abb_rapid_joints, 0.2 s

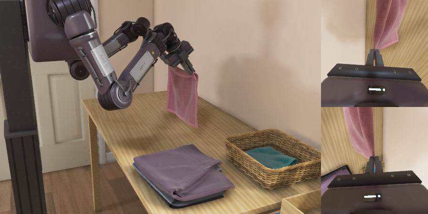R joints 19 11 -30 112 6 -90 -64, 573 -90 309, 61 0 -79, 79 0 61, 5. L joints 15 2 -5 113 -44 -90 -41, 573 153 309, 61 0 -79, -79 0 -61, 5. Torso joints 853. Base. Camera -103 -1294 623, 38 86 -33, 91 -40 1
T_ROB_R: MoveAbsJ [19.4,11.3,-30.1,111.8,6.3,-90.1,-64.3], vmax, fine, tool0;
T_ROB_R: g_MoveTo 4.6;
T_ROB_L: MoveAbsJ [14.6,2.4,-4.7,113.2,-44.0,-89.5,-40.7], vmax, fine, tool0;
T_ROB_L: g_MoveTo 4.5;
Set_torso [853.0];
Set_base [0.0,0.0,0.0];

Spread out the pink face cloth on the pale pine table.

T_ROB_R: MoveAbsJ [19.4,11.3,-30.1,111.9,6.3,-90.0,-64.2], vmax, fine, tool0;
T_ROB_R: g_MoveTo 3.1;
T_ROB_L: MoveAbsJ [14.5,2.5,-4.7,113.3,-44.0,-89.4,-40.7], vmax, fine, tool0;
T_ROB_L: g_MoveTo 0.0;
Set_base [0.0,-0.1,0.0];
